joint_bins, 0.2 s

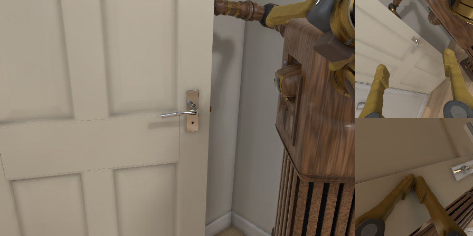R joints 133 79 61 116 137 53 -119, 434 -241 1216, 30 77 -56, -43 -42 -80, 0. L joints 149 111 84 115 -22 -95 109, 218 365 1330, 17 -93 -32, -84 3 -54, 100. Torso joints 471. Camera 364 876 1403, 8 -93 -37, -100 -9 0

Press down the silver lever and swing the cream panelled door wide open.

114 112 134 135 144 108 111 0 128 128 128 128 128 128 128 255 128
